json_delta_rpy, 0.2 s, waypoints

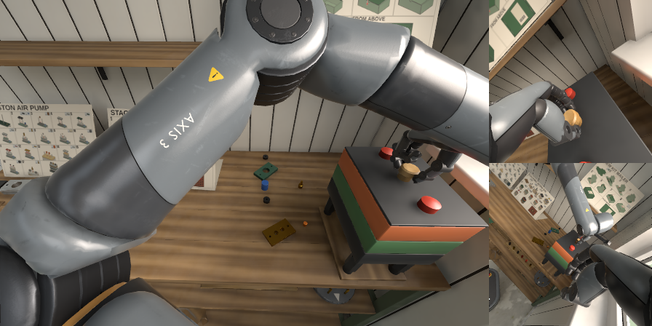R 290 -321 439, 1 1 -100, 77 64 1, 24, tips 16 26 124, 25 67 124, 6 67 125, -13 40 66. L 579 -119 313, 0 4 -100, -79 -61 -2, 28, tips 17 -25 123, 26 -69 124, 6 -69 125, -13 -41 64. Base. Head 30 42. Camera 122 40 618, 64 37 -67, 50 -87 0

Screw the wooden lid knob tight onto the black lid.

{"right": {"position": {"x": 0.3, "y": 1.1, "z": 0.4}, "rotation": {"roll": -0.1, "pitch": 0.0, "yaw": 0.0}, "thumb": {"thumb_x": 0.1, "thumb_y": -0.7, "thumb_z": 0.0}, "index": {"index_x": 0.0, "index_y": 0.7, "index_z": 0.0}, "middle": {"middle_x": 0.0, "middle_y": -0.4, "middle_z": 0.1}, "ring": {"ring_x": 0.0, "ring_y": 0.0, "ring_z": 0.1}}, "left": {"position": {"x": -0.8, "y": 1.4, "z": -0.2}, "rotation": {"roll": -0.3, "pitch": 0.4, "yaw": -25.5}, "grip": 0.13, "thumb": {"thumb_x": 2.8, "thumb_y": -29.5, "thumb_z": -10.5}, "index": {"index_x": -1.0, "index_y": 14.0, "index_z": -3.0}, "middle": {"middle_x": 0.0, "middle_y": 17.0, "middle_z": -6.0}, "ring": {"ring_x": 0.0, "ring_y": 0.0, "ring_z": -3.0}}}
